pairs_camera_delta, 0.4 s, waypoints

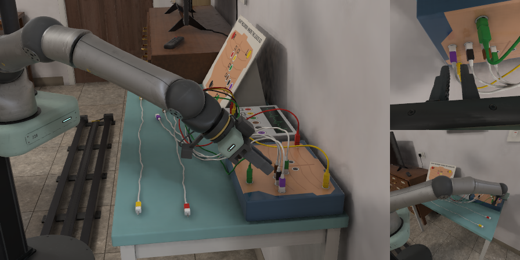R 147 73 974, 75 59 30, -3 -42 91, 15. Base. Camera 567, -3 -92 -39

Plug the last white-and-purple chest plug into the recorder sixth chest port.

position x=-43 y=-79 z=+25 rotation rx=+11.2 ry=+2.4 rz=+17.9 grip=+4 | base forward=+0 left=+0 turn_left=+0.0
